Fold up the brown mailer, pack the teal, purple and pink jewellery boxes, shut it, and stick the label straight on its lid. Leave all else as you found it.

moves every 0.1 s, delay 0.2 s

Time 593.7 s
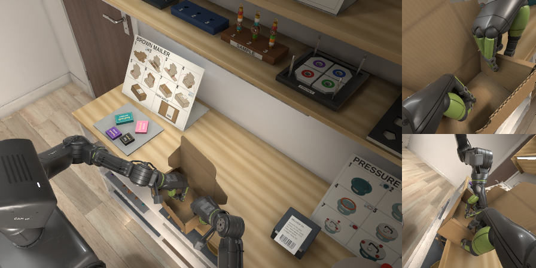C548 R500754379492598521439479577010t516529625i516562625m507545563r490542557l477541552e516727281 L482763402513599494410509458000t514457620i521453625m505455622r490459560l479460554e386726430

R499505503487500490500t502524492i504479492m500500503r500500502l501500502 Lt504473487m496509495l500499498
R499504503492500494500t502526490i504477490m500500497r500500497l501500498
Rt503529489i505475489r500500497l501500498 Lt503473487m497510494r500499499
Rt503529488i504476489m500500497r500500497l500501498 Lt503477488i497514493m496509495r499499498l500500499
Rt503532486i505475488m500500497l500500498 Lt501485493i499510496m496505498l500499498
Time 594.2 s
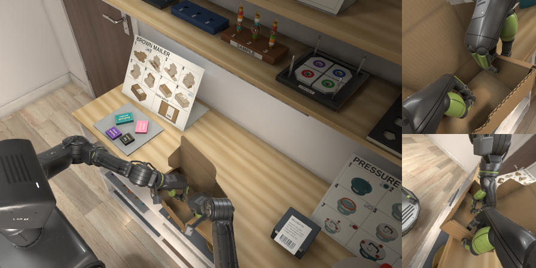C548 R499755379507600503438502578005t516531624i516559624m507544569r490541561l479540556e518724289 L482763402513599494410509458000t516455620i522451625m507453623r490458557l478458551e386726430

Rt504534485i506473487m500500497r500501497l500500498 Lt500494497i499505498m497501500r500499498
Rt504534484i506472486m500500497l500501498 Lt499503500i499499500m497497502r500499498l500499498
Rr500501498l500501498 Lt500505501i500497501m500495504r500499500l500501501
Rm500501498 Lt500504501r500501503l501502503
Rr500501499l500501499 Lr500502504l501502504
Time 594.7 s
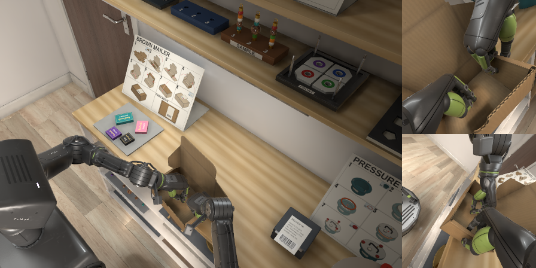C548 R499755379507600503438502578005t516532624i516559624m507544564r490542557l478541552e518724289 L482763402513599494410509458000t515456621i524452625m504453622r490456554l477457549e386726430

Lr500502504l501501504
Rr499501499 Lt499502500i501497501r500501503
Lm499494504
Lt499502500
Lr500500501
